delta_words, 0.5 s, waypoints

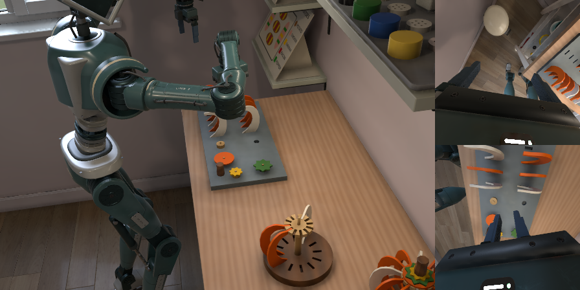R -11 840 1420, 1 100 1, 90 -1 44, 27. L -175 796 1868, 0 100 0, 52 0 -86, 110. Base. Camera 1902, -4 59 81, 100 7 0

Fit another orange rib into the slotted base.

R left 44 down 24 away 111 ccw 47 L right 0 B500500500
